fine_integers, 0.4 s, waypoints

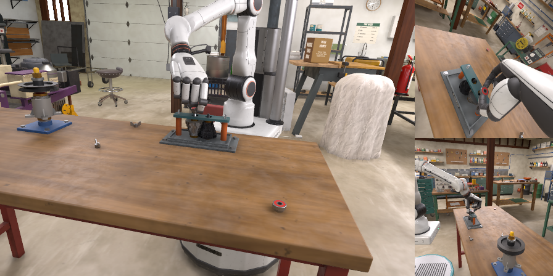R 517 10 98, 4 1 -100, 64 77 4, 11, tips 24 44 154, 25 88 156, 9 64 89, -15 61 79, -31 60 72. Base. Camera 1264 430 334, -84 -41 -35, -46 89 5
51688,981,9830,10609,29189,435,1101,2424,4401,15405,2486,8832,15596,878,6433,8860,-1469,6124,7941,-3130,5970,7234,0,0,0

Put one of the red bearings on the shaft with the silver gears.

51631,990,9582,10612,29190,430,1625,2410,4054,15416,2474,9192,15630,881,6436,8852,-1467,6117,7942,-3230,5970,7234,6,-14,0
